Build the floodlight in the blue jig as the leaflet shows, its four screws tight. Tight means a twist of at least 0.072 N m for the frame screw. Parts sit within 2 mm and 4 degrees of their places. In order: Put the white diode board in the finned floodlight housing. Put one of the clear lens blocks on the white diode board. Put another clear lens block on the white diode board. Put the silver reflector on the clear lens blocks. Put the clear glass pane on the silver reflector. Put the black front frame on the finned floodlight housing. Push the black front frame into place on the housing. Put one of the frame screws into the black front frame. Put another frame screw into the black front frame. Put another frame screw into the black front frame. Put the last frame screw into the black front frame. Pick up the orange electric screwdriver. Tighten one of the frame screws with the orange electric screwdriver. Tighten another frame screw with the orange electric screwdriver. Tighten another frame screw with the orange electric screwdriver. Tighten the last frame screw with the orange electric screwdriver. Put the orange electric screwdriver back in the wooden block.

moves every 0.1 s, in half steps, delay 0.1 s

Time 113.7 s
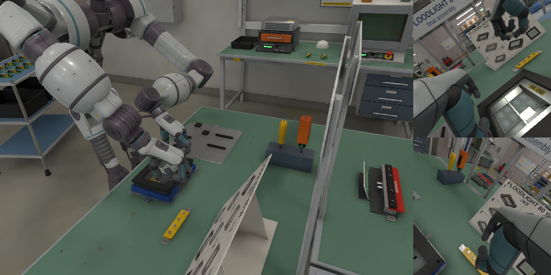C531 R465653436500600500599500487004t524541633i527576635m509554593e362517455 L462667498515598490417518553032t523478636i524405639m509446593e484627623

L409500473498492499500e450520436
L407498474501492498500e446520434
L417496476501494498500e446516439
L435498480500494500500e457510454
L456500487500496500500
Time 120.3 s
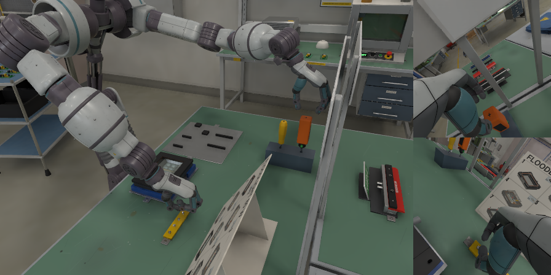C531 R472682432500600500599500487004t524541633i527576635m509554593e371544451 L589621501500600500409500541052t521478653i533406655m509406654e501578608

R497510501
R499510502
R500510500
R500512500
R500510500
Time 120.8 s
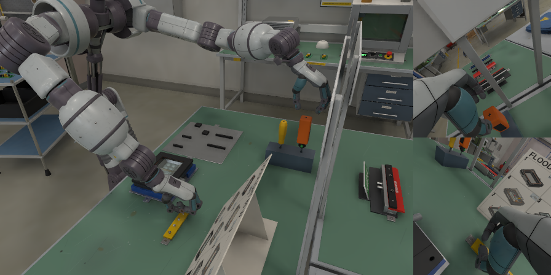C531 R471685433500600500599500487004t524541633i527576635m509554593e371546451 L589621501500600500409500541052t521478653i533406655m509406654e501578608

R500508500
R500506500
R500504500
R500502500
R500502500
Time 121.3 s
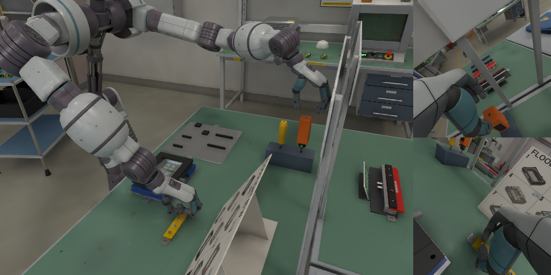C531 R471687433500600500599500487004t524541633i527576635m509554593e372548451 L589621501500600500409500541052t521478653i533406655m509406654e501578608

hold
R500502500
R500502500
R500504500
hold
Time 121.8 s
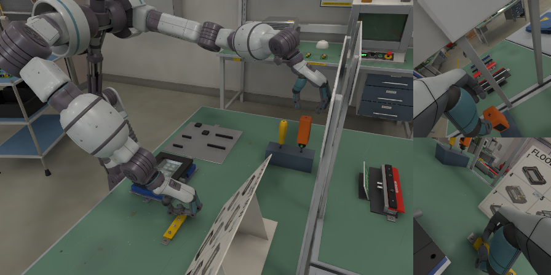C531 R471687433500600500599500487004t524541633i527576635m509554593e372548451 L589621501500600500409500541052t521478653i533406655m509406654e501578608

R500500500
hold
hold
Ri499500501
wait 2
R500494500
R498488499
R499482497498498495500
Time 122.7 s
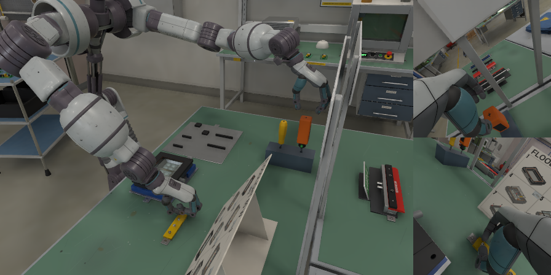C531 R471687433500600500599500487004t524541633i526576636m509554593e372548451 L589621501500600500409500541052t521478653i533406655m509406654e501578608

R499482497499498488500
R497490497498500486500
R495496496498500486500
R497496492499500488500
R498496490499502488500e469518495
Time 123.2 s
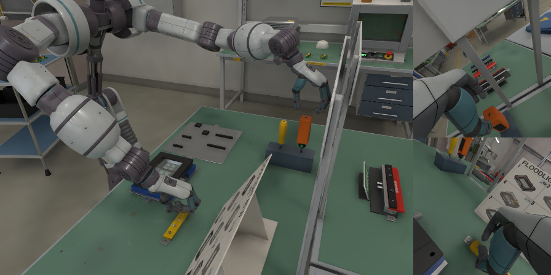C531 R471683432510599498599490488004t524541633i526576636m509554593e363550449 L589621501500600500409500541052t521478653i533406655m509406654e501578608

R500496496499502488500e479510497
R499496497497500481500e484506497
R495496496496500474500e484506497
R495496496497498472500e487506499
R499492493497500477500
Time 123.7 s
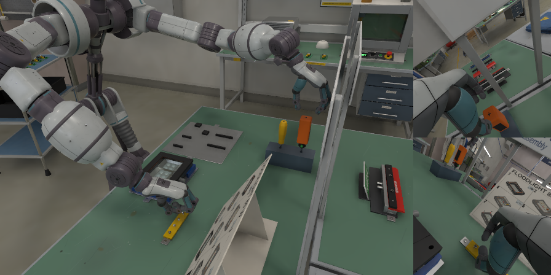C531 R471682430526596496596474488004t524541633i526576636m509554593e358553448 L589622502500600500409500541052t521478653i533406655m509406654e502579608

R497496497499500488500e498502499
R498502499500500496500
R503500499
hold
hold
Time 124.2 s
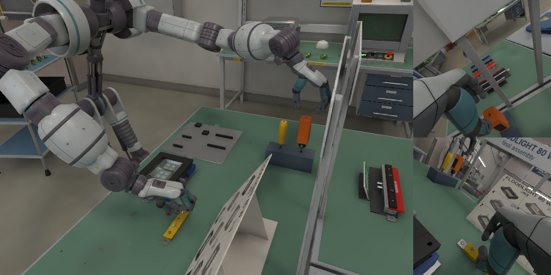C531 R472681429534594496593466488004t524541633i526576636m509554593e356554448 L589621502500600500409500541052t521478653i533406655m509406654e502578609

R499508508
R498516519e516498503
R499520522e524496504
R502516514e529496504
R501516507e523500503
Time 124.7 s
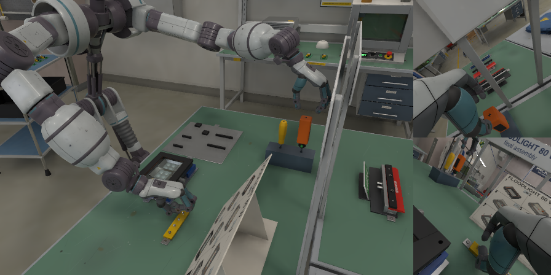C531 R472684433534594495593465488004t524541633i526576636m509554593e359553449 L589621501500600499409500541052t521478653i533406655m509406654e501578608

R501512503e516500503
R503506499e516496503
R503504499e521496503
Ri500500499e516494503
hold
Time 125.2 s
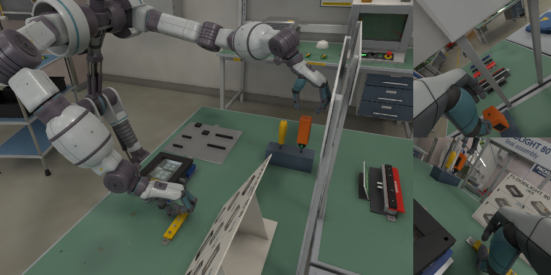C531 R472686433534594496593466488004t524541633i526576636m509554593e364553449 L589621502500600500409500541052t521478653i533406655m509406654e501578608

hold
hold
Rt500503500i500496500
Rt500504500
Ri501495500
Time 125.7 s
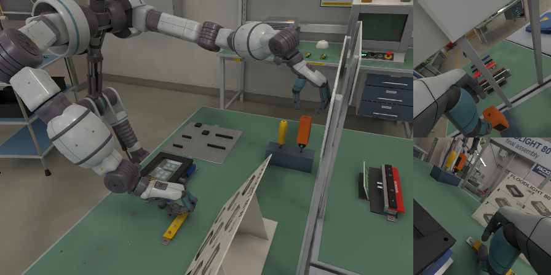C531 R472686433534594496593466488001t524543633i527574635m509554593e365552450 L589621501500600500409500541052t521478653i533406655m509406654e501578608

Rt500503500i501495500
Rt500503501
Ri500495500
Rt500499500i500499500
Rt500500499i500498498m500500498
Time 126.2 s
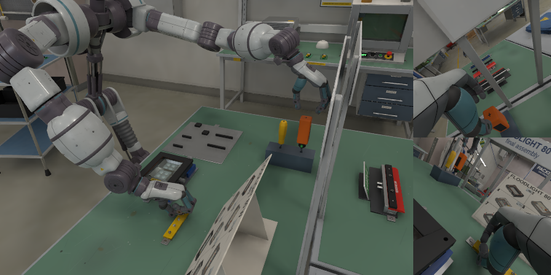C531 R472686433534594495593466488000t524547633i527568636m509554593e365552450 L589621501500600500409500541052t521478653i533406655m509406654e501578608

Rt501502498i501497497m500499496
Rt501504498i501496498
Rm500500496
Rm500500496
Rm500500496
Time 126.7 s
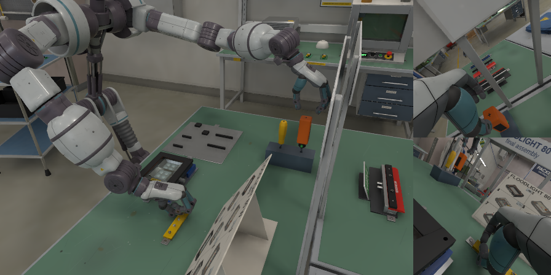C531 R472686433534594495593466488000t524546633i528567635m509554587e365552450 L589621501500600500409500541052t521478653i533406655m509406654e501578608

Rm500500496
Rm500500496
hold
Rm500501497
R500500500500502496500
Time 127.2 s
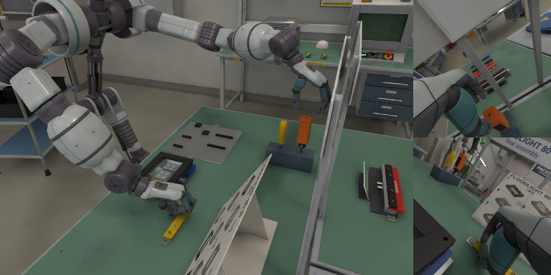C531 R472686433534594495593466488000t524546633i528567635m509554582e365552450 L589621501500600500409500541052t521478653i533406655m509406654e501578608

R499498502499502487500e498508499
R497498501497500481500m500501498e508506501
R497498501496500479500e526502505
R500496500497500481500e530500507
R500496500498500486500e522500505
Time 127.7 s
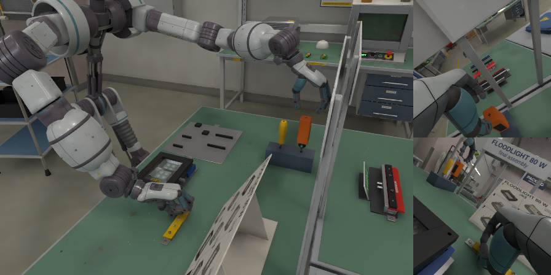C531 R472685433547588494587453488000t524546633i528567635m509556578e367553450 L589621501500600500409500541052t521478653i533406655m509406654e501578608

R499486502
R497472501499500497500
R496448505500496500500
R491430511499490502500e470442498
R487432518499482502500e476440500
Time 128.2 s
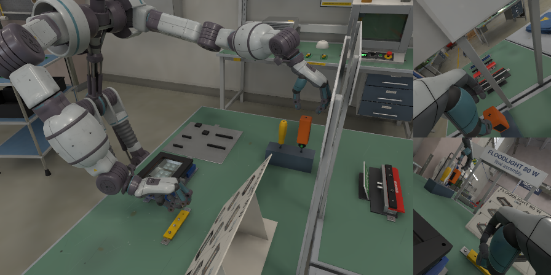C531 R472677434551586494585449490000t524547632i528567635m509556578e367549450 L589621501500600500409500541052t521478653i533406655m509406654e501578608

R482450525501476503500
R477474531501470503500
R476488535501466503500
R474498539501464503500
R472500538502464501500
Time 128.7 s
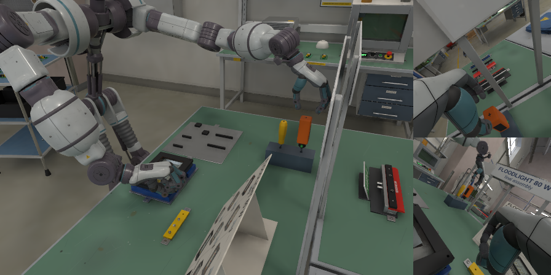C531 R466667442549587506586450512000t524547632i528567635m509556578e363538450 L589621501500600500409500541052t521478653i533406655m509406654e501578608

R472502538502464501500
R475504537503464499500
R479508532503468499500
R482512525501476498500e531510505
R488512517501484498500
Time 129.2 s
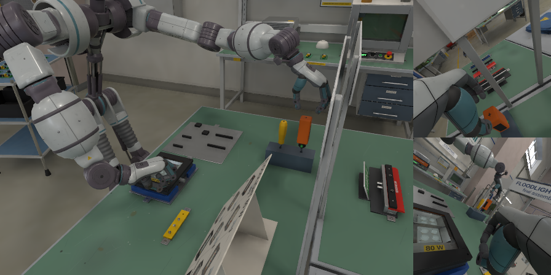C531 R459668452546586521578449536000t524547632i528567635m509556578e369536452 L589621502500600500409500541052t521478653i533406655m509406654e501578608

R494512508
R499510502
R500506500
hold
hold
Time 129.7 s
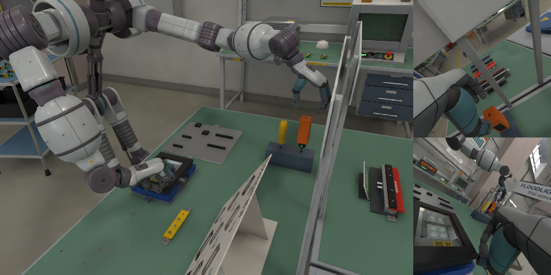C531 R458670454546586524576449540000t524547632i528567635m509556578e372538452 L589621501500600500409500541052t521478653i533406655m509406654e501578608

R497504501
R494508499
R494510499
R496508500
R497506501
hold
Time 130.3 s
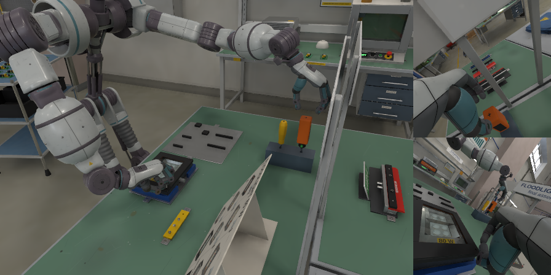C531 R457672454546586524576449540000t524547632i528567635m509556578e372540452 L589621501500600500409500541052t521478653i533406655m509406654e501578608

R500500500
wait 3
R500502500
hold
hold
R500502500
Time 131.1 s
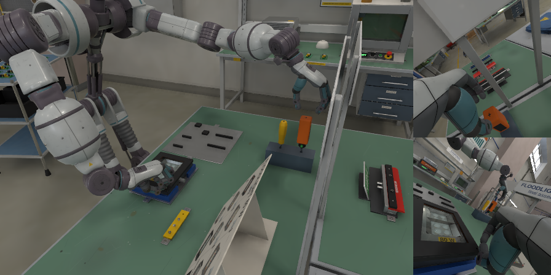C531 R457672454546586524576449540000t524547632i528567635m509556578e372540452 L589621501500600500409500541052t521478653i533406655m509406654e501578608

hold
R500502500
hold
R500502500
hold
R500502500
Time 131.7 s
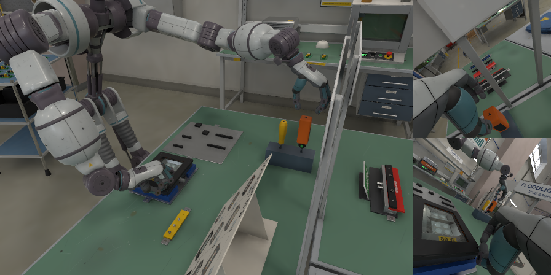C531 R457673454546586524576449540000t524547632i528567635m509556578e372540452 L589621501500600500409500541052t521478653i533406655m509406654e501578608

hold
R500502500
R500502500
R500502500t500503499
R500500500
hold
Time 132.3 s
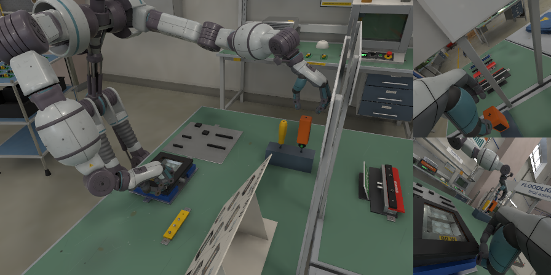C531 R457673454546586524576449540000t524547632i528567635m509556578e372541452 L589621502500600500409500541052t521478653i533406655m509406654e501578608

hold
hold
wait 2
R500498500
hold
R499498502
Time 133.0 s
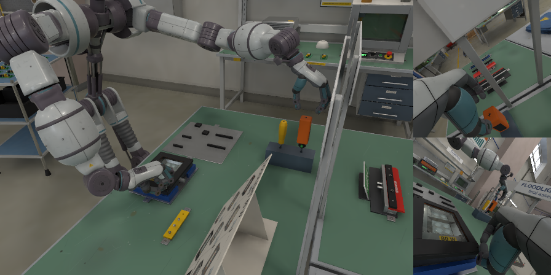C531 R457673454546586524576449540000t524547633i528567635m509556578e372541452 L589621501500600500409500541052t521478653i533406655m509406654e501578608

R498500504502500501500
R498500505
R498500505
hold
hold
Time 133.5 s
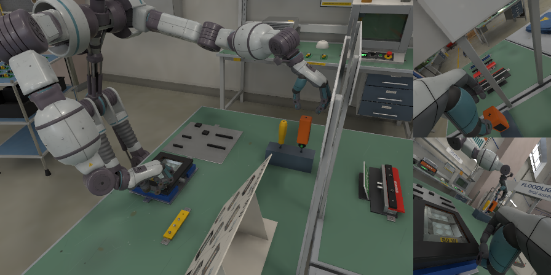C531 R456673455545586524576449539000t524547633i528567635m509556578e372540452 L589621501500600500409500541052t521478653i533406655m509406654e501578608

hold
hold
hold
R500502500
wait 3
R500502500
hold
hold
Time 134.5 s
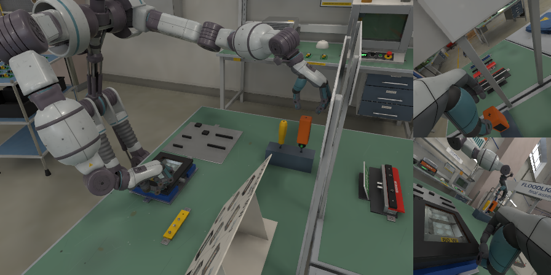C531 R456673455545586524576449539000t524547633i528567635m509556578e372541452 L589621501500600500409500541052t521478653i533406655m509406654e501578608

Rt501502500i501495497
hold
hold
hold
hold
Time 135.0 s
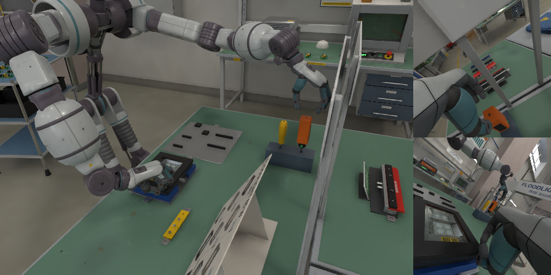C531 R456673455545586524576449539000t524546633i528567635m509556578e372541452 L589621501500600500409500541052t521478653i533406655m509406654e501578608

hold
R500498500
hold
R502498501
R504498502
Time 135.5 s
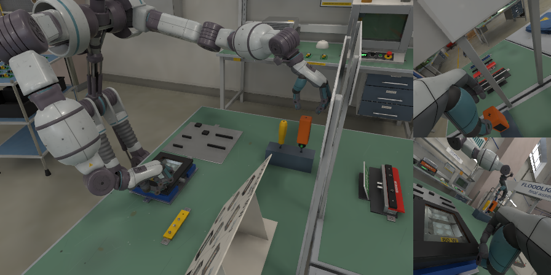C531 R456673455545586524576449539000t524546633i528567635m509556578e372540452 L589621501500600500409500541052t521478653i533406655m509406654e501578608

Ri500497498
Rt500502499i500498499m500500502
Ri500499499m500499504
Rm500499505
Ri500498499m500499504
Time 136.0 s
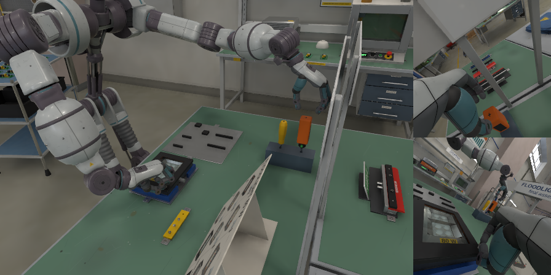C531 R457673455545586524576449539000t524547633i528567635m509555581e372540452 L589621501500600500409500541052t521478653i533406655m509406654e501578608

R500502500
hold
hold
hold
R500502500
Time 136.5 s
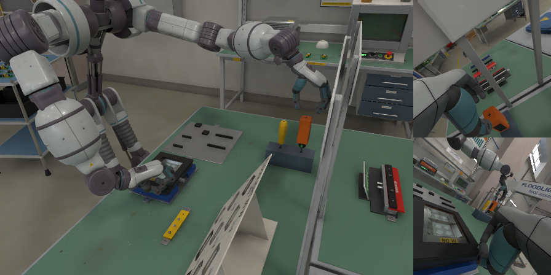C531 R457673455545586524576449539000t524547633i528567635m509554584e372541452 L589621501500600500409500541052t521478653i533406655m509406654e501578608

hold
R500500500
hold
hold
hold
hold
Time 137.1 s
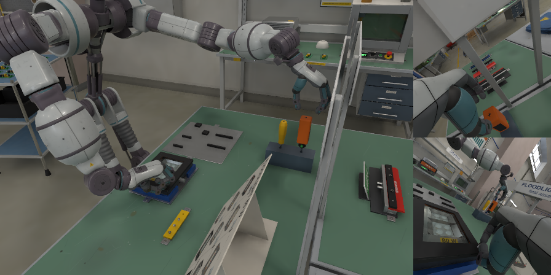C531 R457673455545586524576449539000t524547633i528567635m509554584e372541452 L589621501500600500409500541052t521478653i533406655m509406654e501578608

hold
R498498499
hold
R496498498
R496500498
R496500498
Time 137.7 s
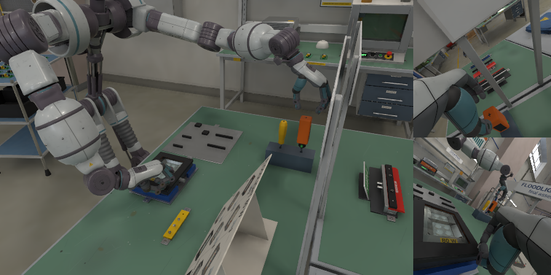C531 R456673455545586524576449539000t524547633i528567635m509554584e371540452 L589621501500600500409500541052t521478653i533406655m509406654e501578608

hold
hold
Rt500502500
Ri500497499m500500499
hold
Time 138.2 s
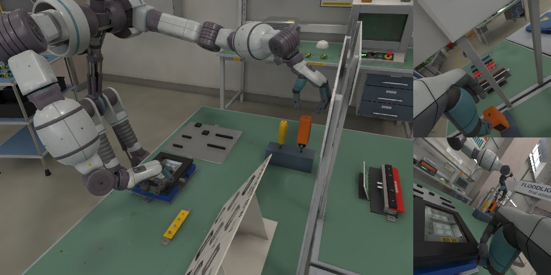C531 R456673454545586524576449539000t524547633i528567635m509554584e371540452 L589621501500600500409500541052t521478653i533406655m509406654e501578608

Ri501497498
Rt501503499i501497498
R500502500
hold
hold
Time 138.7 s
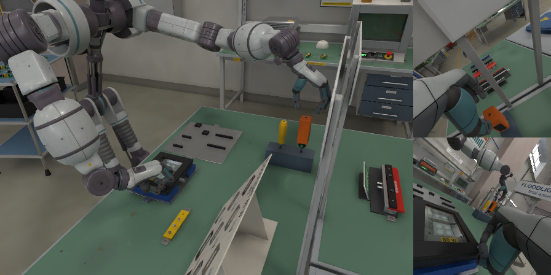C531 R456673454545586524576449539000t524547633i528566636m509554583e371540452 L589621501500600500409500541052t521478653i533406655m509406654e501578608

hold
hold
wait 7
R500502500
hold
R500500500
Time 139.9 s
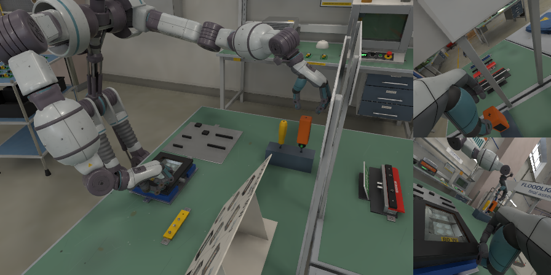C531 R456673454545586524576449539000t524547633i528567636m509554583e371541452 L589621501500600500409500541052t521478653i533406655m509406654e501578608

hold
hold
hold
hold
hold
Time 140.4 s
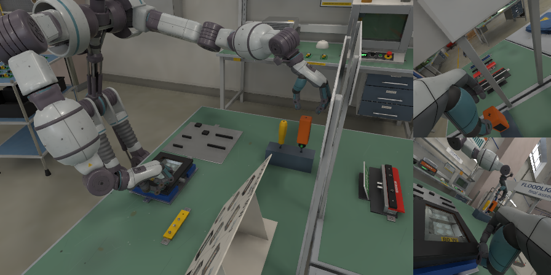C531 R456673454545586524576449539000t524547633i528567636m509554583e371540452 L589621501500600500409500541052t521478653i533406655m509406654e501578608

R502498501
hold
R501498503
R500500504
hold
